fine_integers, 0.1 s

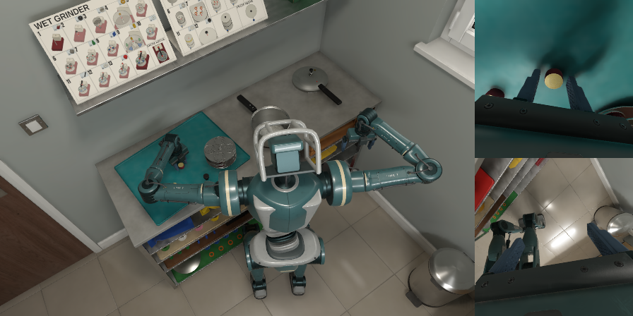R 275 -367 194, 0 0 -100, 0 -100 0, 110. L 386 471 23, -1 0 -100, 67 -74 -1, 46. Base. Camera -614 140 1498, 57 2 -82, -7 -100 -7
27540,-36719,19401,-31413,8,-8,11000,38628,47062,2324,-29284,-11313,169,4645,0,0,0

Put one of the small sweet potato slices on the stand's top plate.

27537,-36722,19401,-31414,9,-7,11000,38618,47064,2346,-29261,-11305,39,2745,4,1,0
